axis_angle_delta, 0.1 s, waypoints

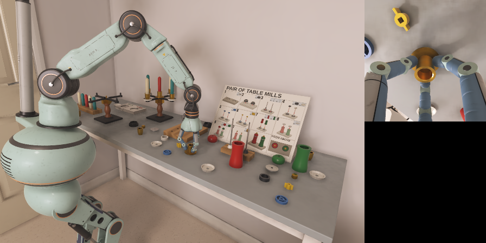R 332 -404 25, 0 0 -100, 53 -85 0, 28, tips 0 -22 147, 19 11 147, -19 11 147. Base. Camera -415 -940 475, 74 58 -33, 63 -78 3

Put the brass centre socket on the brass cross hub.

position: 0.0 0.0 0.0; rotation: 0.21 0.69 -0.69 0.5; gripper: 1.0; thumb: 0.0 1.2 -0.4; index: -1.2 -0.7 -0.6; middle: 1.2 -0.7 -0.6
base: 0.0 -0.1 0.0
